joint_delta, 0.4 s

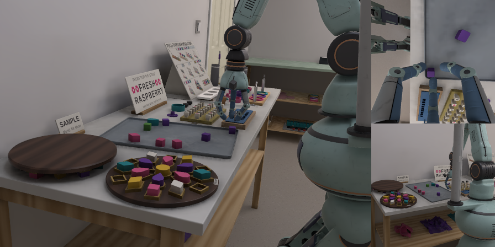R joints -2 14 138 1 20 15, 300 16 78, -1 1 -100, 97 -23 -1, 33, tips 0 -25 147, 21 12 147, -21 12 147. Torso joints 280. Base. Camera -58 1112 365, 41 -87 -27, -89 -44 5

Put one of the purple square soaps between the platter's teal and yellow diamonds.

R561545494512462427499i500500500m500500500 B500500500
